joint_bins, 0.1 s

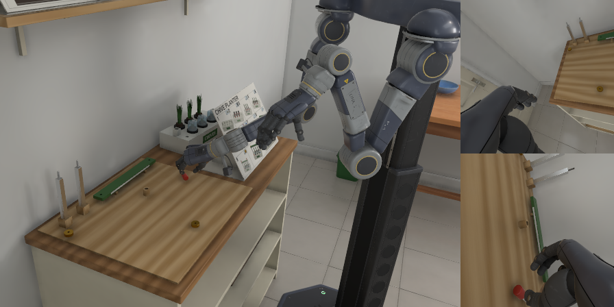R joints 24 15 -43 63 -48 -51 40, 548 -290 79, 7 -58 -81, 98 -10 15, 31, tips 15 24 125, 24 70 125, 6 69 125, -10 41 66, -21 40 59. L joints -13 26 1 126 -8 -116 6, 428 146 385, 0 0 -100, -100 0 0, 96, tips 15 12 123, 21 -106 124, 4 -106 125, -13 -107 122, -28 -104 102. Torso joints 835. Base. Camera 924 1025 835, -34 -83 -45, -93 35 5

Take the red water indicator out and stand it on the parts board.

128 129 125 118 113 130 136 80 128 128 128 128 128 128 128 128 128 128 128 128 128 128 128 128 128 128 128 128 128 128 255 128 128 128 128 128 128 128 128 128 128 128 128 128 128 128 128 128 128 128
